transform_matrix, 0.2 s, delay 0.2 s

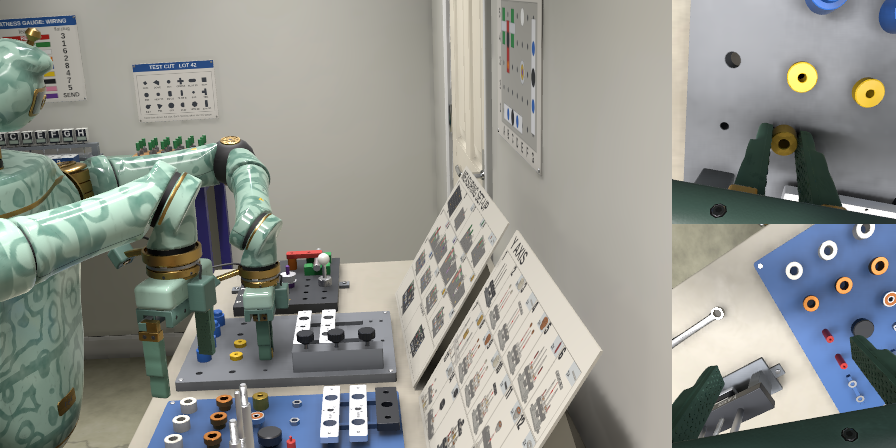R 447 -239 167, -1 0 -100, 17 99 0, 110. L 453 145 15, 0 0 -100, -11 99 0, 21. Base. Camera 785 -1147 599, -15 95 -27, 99 14 -6
right matrix: -0.985 0.172 -0.005 0.447 0.172 0.985 0.003 -0.239 0.006 0.002 -1.000 0.167; gripper: 0.110
left matrix: -0.994 -0.114 -0.001 0.453 -0.114 0.994 0.000 0.145 0.001 0.000 -1.000 0.015; gripper: 0.021
base: 0.000 0.000 0.000

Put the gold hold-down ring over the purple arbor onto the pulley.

right matrix: -0.985 0.172 -0.005 0.447 0.172 0.985 0.002 -0.239 0.006 0.001 -1.000 0.167
left matrix: -0.994 -0.114 0.000 0.453 -0.114 0.994 -0.001 0.147 0.000 -0.001 -1.000 0.030; gripper: 0.000
